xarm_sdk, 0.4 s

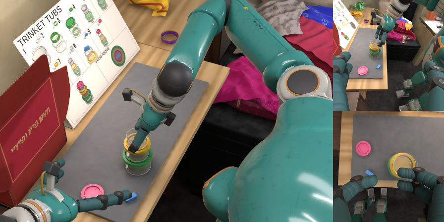R 400 -177 165, 40 -3 -92, -1 -100 3, 30, tips 0 -26 130, 12 22 131, -12 22 131. L 394 77 305, -18 -89 -43, -98 16 7, 126, tips 0 75 145, 12 -74 147, -12 -74 147. Base. Camera 80 581 1048, 22 -68 -70, -95 -32 1
right.set_servo_cartesian([400.3, -176.5, 165.4, 177.9, -23.3, 0.5])
right.set_gripper_position(204)
right.move_thumb(0.0, -25.8, 129.6)
right.move_index(11.5, 21.7, 130.6)
right.move_middle(-11.5, 21.5, 131.0)
left.set_servo_cartesian([393.9, 77.5, 305.0, 171.0, -64.4, -91.3])
left.set_gripper_position(850)
left.move_thumb(0.0, 75.1, 145.4)
left.move_index(11.5, -74.1, 146.5)
left.move_middle(-11.5, -74.1, 146.5)
base.move(0.0, 0.0, 0.0)

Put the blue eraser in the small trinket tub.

right.set_servo_cartesian([392.6, -157.9, 167.2, 178.1, -22.7, 16.6])
right.set_gripper_position(182)
right.move_thumb(0.0, -23.5, 128.7)
right.move_index(11.5, 20.9, 130.0)
right.move_middle(-11.5, 20.6, 130.4)
left.set_servo_cartesian([394.1, 77.6, 304.7, 171.0, -64.3, -91.3])
base.move(-0.1, 0.0, 0.0)
